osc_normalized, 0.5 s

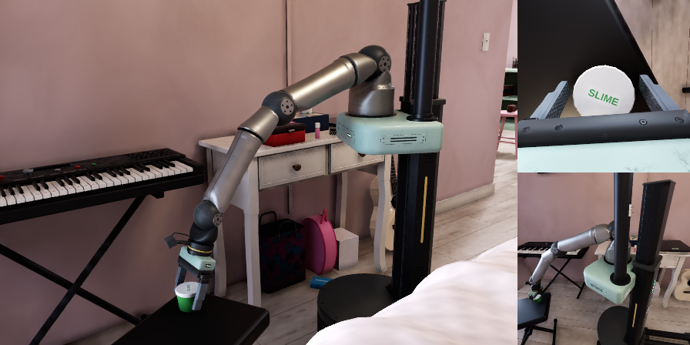R 638 365 511, 29 17 -94, 52 -85 0, 96. Base. Camera 523 1458 1132, -7 -96 -26, -100 8 -3

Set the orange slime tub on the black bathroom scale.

[-0.065, -0.193, 0.570, -0.001, -0.002, -0.048, -0.75, 0.000, 0.000, 0.000]
